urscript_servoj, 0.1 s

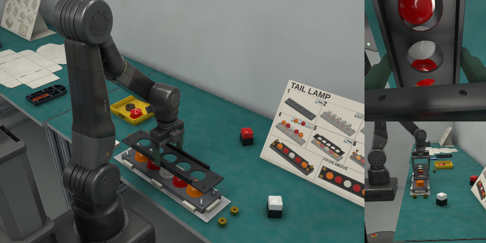R joints -12 16 120 0 44 -78, 349 -6 101, 0 0 -100, 100 -1 0, 92. Torso joints 410. Base. Camera -335 -735 902, 60 58 -55, 69 -73 -2
servoj([-0.2053, 0.2715, 2.1017, 0.0041, 0.7650, -1.3566])
rq_move(43)
set_torso([0.410])
set_base([0.000, 0.000, 0.0000])

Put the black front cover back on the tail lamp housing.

servoj([-0.2117, 0.2817, 2.1337, 0.0059, 0.7252, -1.3512])
rq_move(66)
set_base([0.000, 0.000, 0.0002])
